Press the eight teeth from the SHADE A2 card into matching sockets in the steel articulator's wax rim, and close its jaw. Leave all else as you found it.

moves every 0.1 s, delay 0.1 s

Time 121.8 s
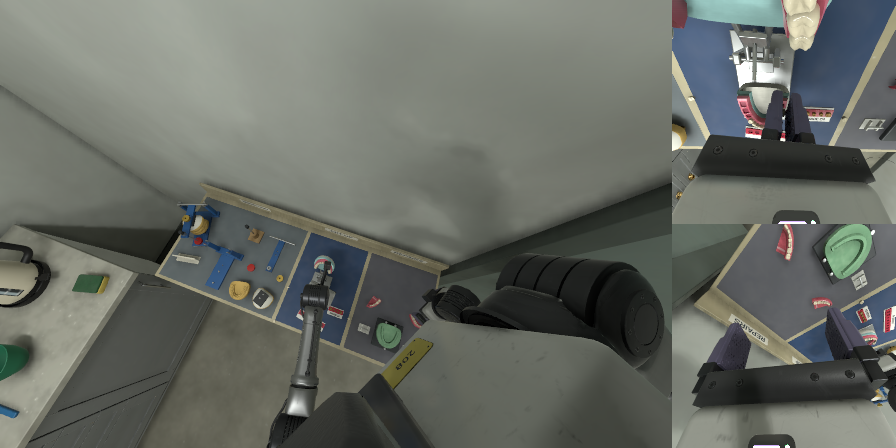C569 R574688252500600500424500435094e630612201 L489725266508599516590500457008e479660180

L501493494
L502494488500499500500
L504496483500498500500
L506499477500498500500
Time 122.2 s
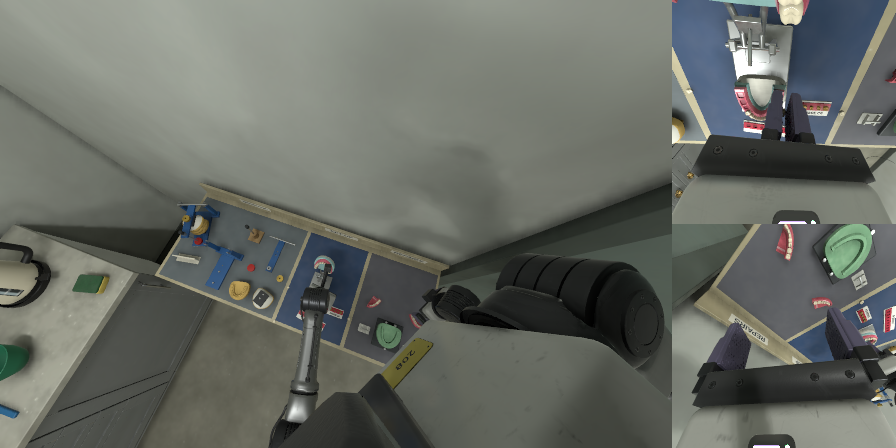C569 R574688253500600500424500435094e630612201 L490723263507598516591500458008e479660177

L507500474500497500500
L506500472502497499500
L507499471505497498500
L506499470510497496500
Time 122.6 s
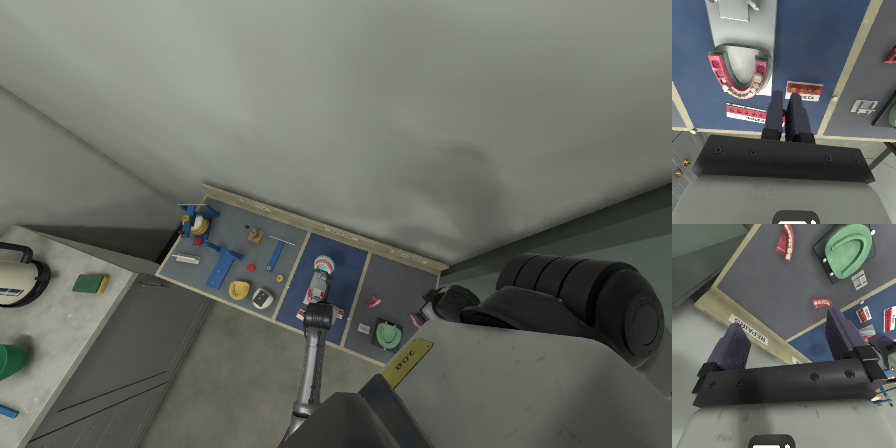C569 R574688253500600500424500435094e630612202 L493723252508598518592500461008e481660166

L507498470515498494500
L506497470522498491500
L506496471528498489500
L505496474531498488500
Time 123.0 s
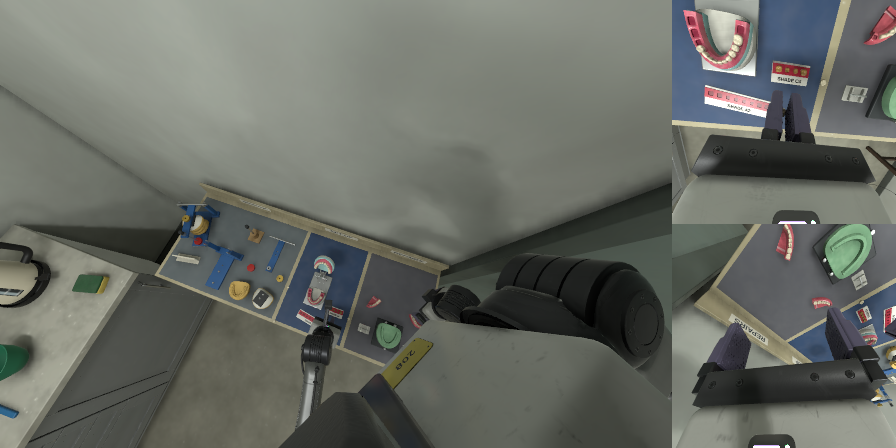C569 R574688253500600500424500435094e630612202 L496722239516589542594500465008e479655146

L503497479532498488500
L501501486532499489500
L500505490531499489500
L498512494530499489500
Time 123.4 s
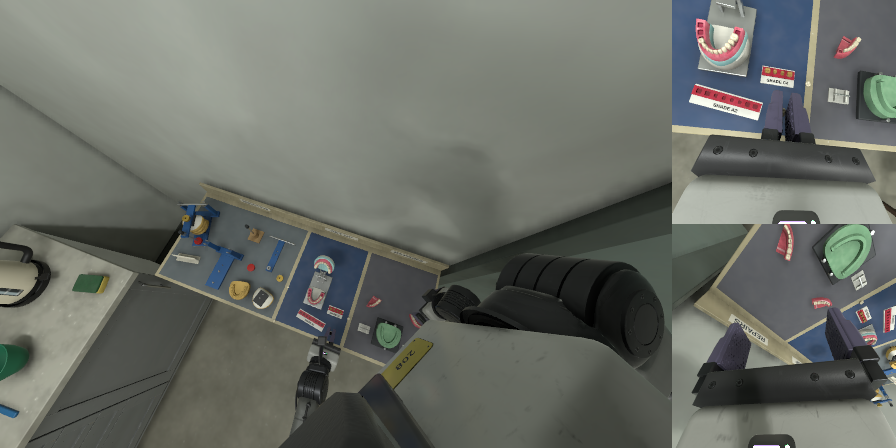C569 R574688252500600500424500435094e630612202 L497721231527558577594500467008e468648131

L497518495529500490500
L497521496527500491500
L499520497523500492500
L500517498517500494500
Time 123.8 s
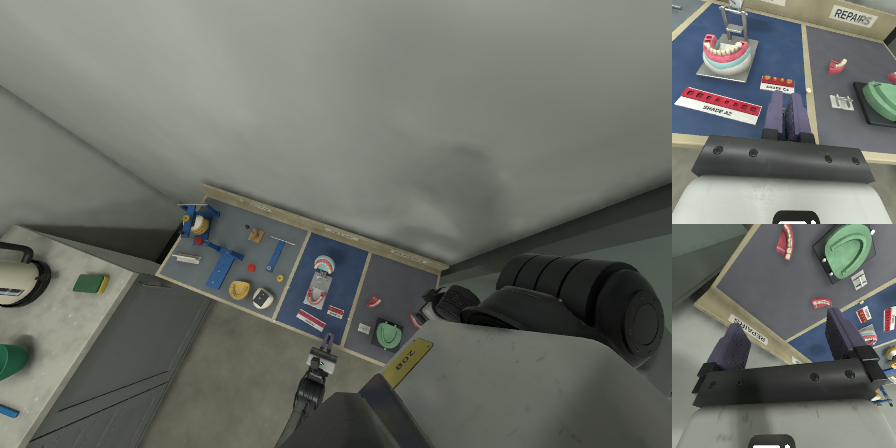C569 R574688252500600500424500435094e630612201 L496729229532519593595500468008e457652144

L500512499512501496500
L499508499506500498500
L500505500502500499500
L500504499
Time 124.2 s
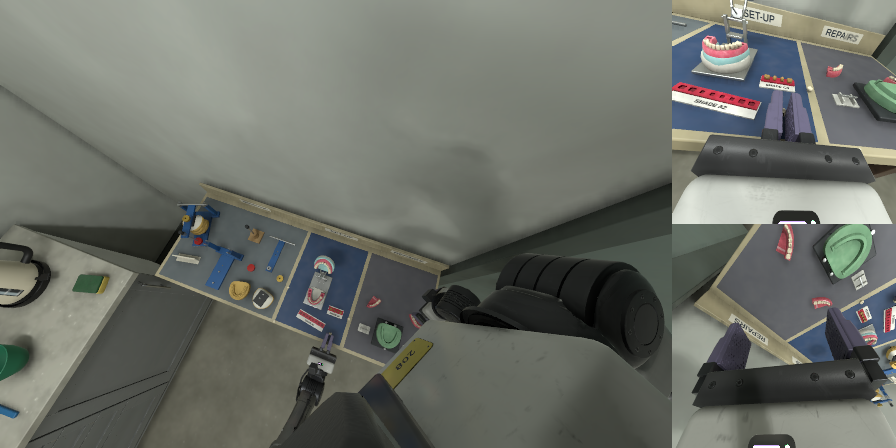C569 R574688253500600500424500435094e630612201 L496734228533504594594500467008e463657156

L500504500
L500503500
L500502500500500500510
L500501500500500500509
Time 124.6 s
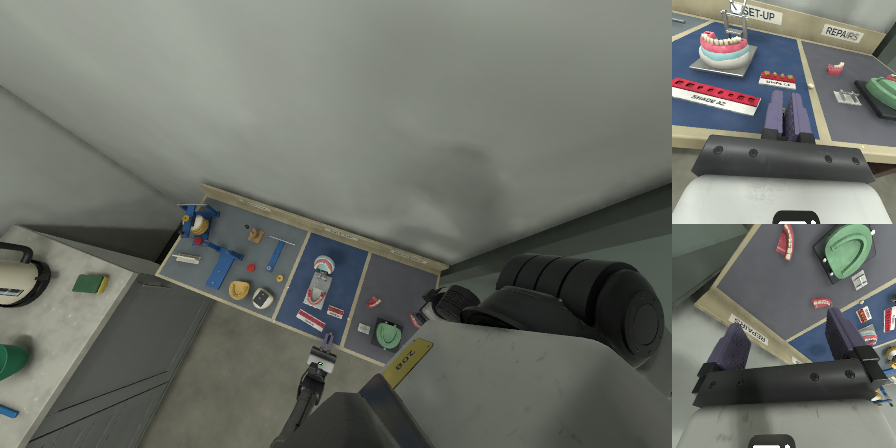C569 R574688253500600500424500435094e630612201 L496735228533503594594500467008e465658159

hold
hold
hold
hold
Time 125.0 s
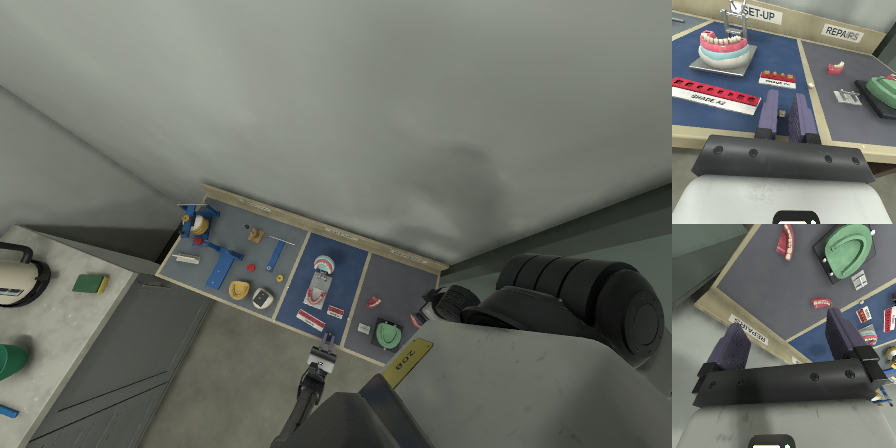C569 R574688252500600500424500435094e630612202 L496735228533503594594500467017e465658159

hold
hold
L500499500499500501500
L500498500497500501500
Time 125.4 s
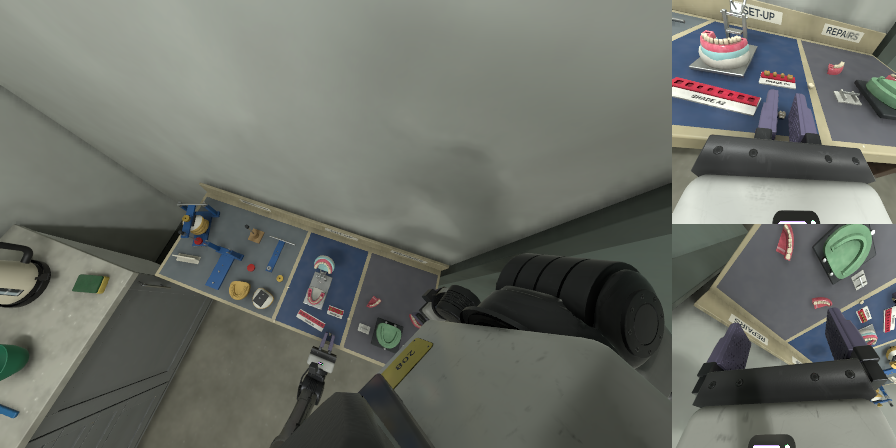C569 R574688252500600500424500435094e630612202 L496735228533504594594500467017e465658159

L500496501492500503500
L501495502486500505500
L501496503479499507500
L501498504473499510500
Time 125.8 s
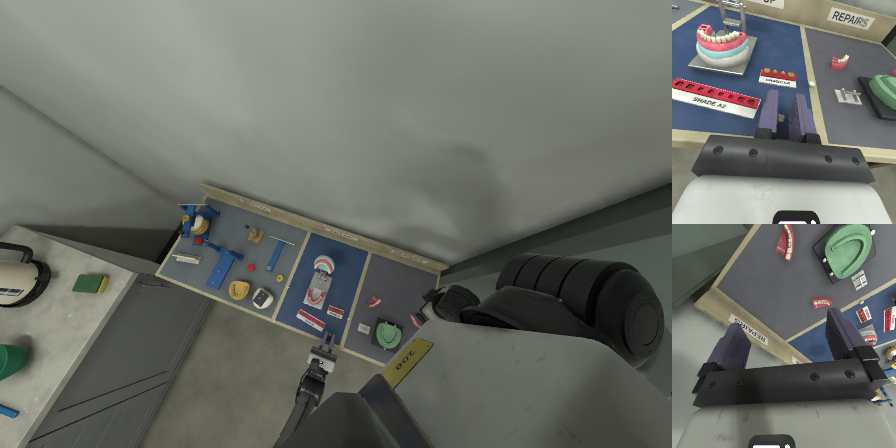C569 R574688252500600500424500435094e630612202 L496734229532519593594500467017e461656152

L502500505468500511500
L503502504467501511500
L503503504466501511500
L503505503465500512500e559503498
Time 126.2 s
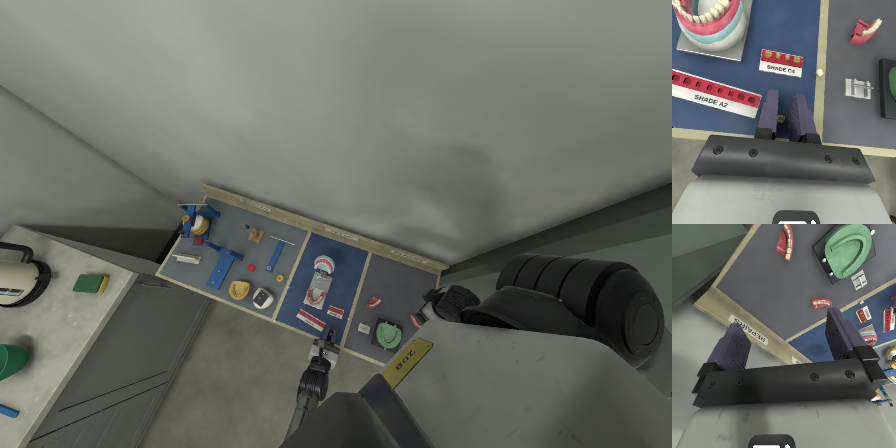C569 R574688252500600500424500435094e630612202 L497734231526562574594500467017e464652139

L501506502465500513500
L500507502464499513500
L500505502467499512500
L501504502472499511500
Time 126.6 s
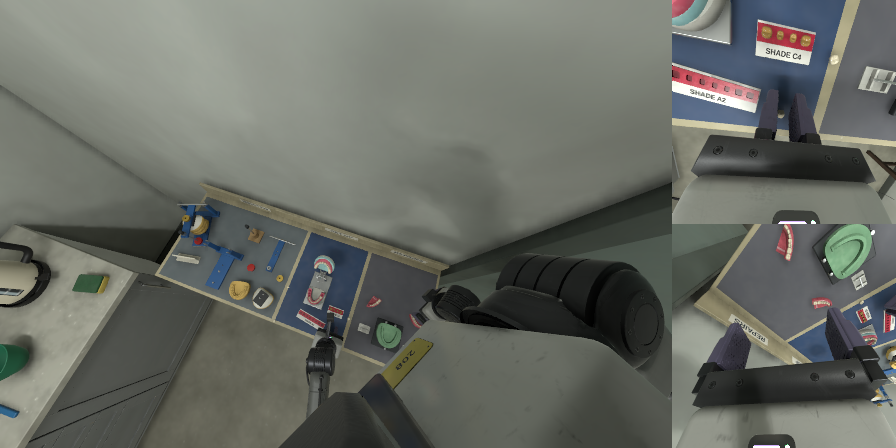C569 R574688252500600500424500435094e630612202 L497736232512593534594500467017e485654143

L500504501479500508500
L500503501486500505500
L500502501493500502500
L501501500
